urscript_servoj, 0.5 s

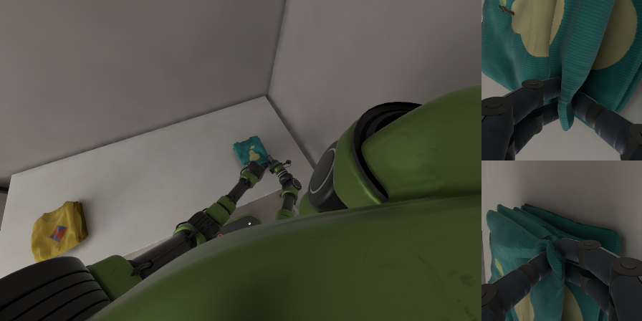R joints 49 -21 81 109 -60 44, 416 -354 64, 77 -4 -64, -63 -20 -75, 2, tips 0 -14 146, 12 4 147, -12 5 147. L joints -61 18 61 -1 -69 66, 424 -217 65, 71 -4 -70, -70 -17 -70, 3, tips 0 14 145, 12 -6 147, -12 -5 147. Torso joints 760. Base. Camera 88 -25 963, 39 -17 -90, -39 -92 0
servoj([0.8552, -0.3594, 1.4079, 1.9046, -1.0392, 0.7742]) # right
rq_move(252) # right
set_thumb([0.000, -0.014, 0.146]) # right
set_index([0.012, 0.004, 0.147]) # right
set_middle([-0.012, 0.005, 0.147]) # right
servoj([-1.0579, 0.3057, 1.0678, -0.0158, -1.2012, 1.1579]) # left
rq_move(249) # left
set_thumb([0.000, 0.014, 0.145]) # left
set_index([0.012, -0.006, 0.147]) # left
set_middle([-0.012, -0.005, 0.147]) # left
set_torso([0.760])
set_base([0.000, 0.000, 0.0000])

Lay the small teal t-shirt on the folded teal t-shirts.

servoj([0.8651, -0.3523, 1.3862, 1.9101, -1.0437, 0.7610]) # right
rq_move(255) # right
set_thumb([0.000, 0.015, 0.131]) # right
set_index([0.012, -0.017, 0.135]) # right
set_middle([-0.012, -0.017, 0.135]) # right
servoj([-1.0653, 0.3174, 1.0295, -0.0272, -1.1752, 1.1593]) # left
rq_move(255) # left
set_thumb([0.000, -0.012, 0.131]) # left
set_index([0.012, 0.017, 0.135]) # left
set_middle([-0.012, 0.017, 0.135]) # left
set_base([0.000, 0.000, 0.0001])
